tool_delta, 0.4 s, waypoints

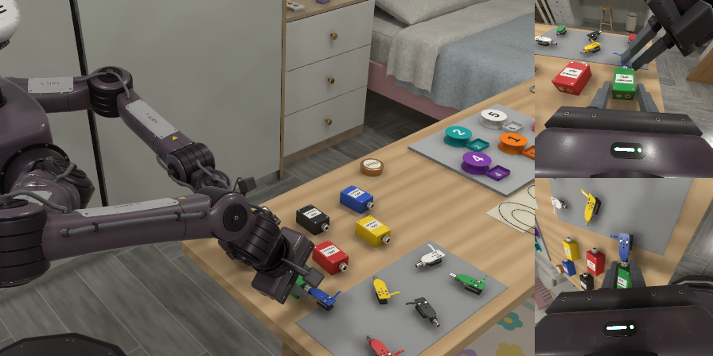R 68 764 856, 42 81 42, -47 58 -66, 21. L 31 779 914, 65 38 -66, -72 0 -70, 47. Camera 803, 0 54 84, 100 0 0

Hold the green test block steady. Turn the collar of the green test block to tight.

R500501513496500501500 L500500499500500500490
